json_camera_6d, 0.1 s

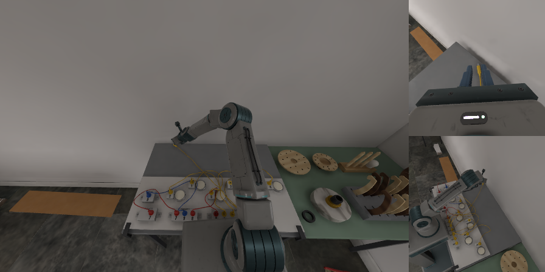R -206 26 973, -53 17 83, 69 -49 53, 21. Base. Camera 785, 0 -72 -69
{"arm": {"position": [-0.206, 0.026, 0.973], "rotation": [-0.496, -0.857, -0.142, 0.691, -0.488, 0.533], "gripper": 0.021}, "base": [0.000, 0.000, 0.000]}

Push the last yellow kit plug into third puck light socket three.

{"arm": {"position": [-0.214, 0.032, 0.996], "rotation": [-0.485, -0.853, -0.194, 0.678, -0.507, 0.532], "gripper": 0.021}, "base": [0.000, 0.000, 0.000]}
